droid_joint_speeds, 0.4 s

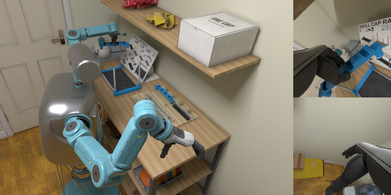R joints 119 64 -44 75 66 -115 9, 439 -514 512, 9 -1 -100, 98 -17 9, 96, tips 15 -12 123, 21 106 124, 4 106 125. L joints 48 119 -41 93 66 -82 80, 265 748 325, 0 16 -99, 5 -99 -16, 19, tips 15 -29 124, 21 -62 125, 4 -63 125. Torso joints 309. Base. Camera 234 -960 1122, 14 77 -62, 99 -15 4

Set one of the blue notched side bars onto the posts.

[0.00, 0.00, 0.00, 0.00, 0.00, 0.00, 0.00, 0.00, 0.000, 0.000, 0.000, 0.000, 0.000, 0.000, 0.000, 0.000, 0.000, -0.35, -0.39, 0.28, -1.07, -0.18, -0.01, -0.22, 0.96, 0.000, -0.003, -0.001, 0.000, 0.000, 0.000, 0.000, 0.000, 0.000, 0.000, 0.000, 0.000, 0.000]
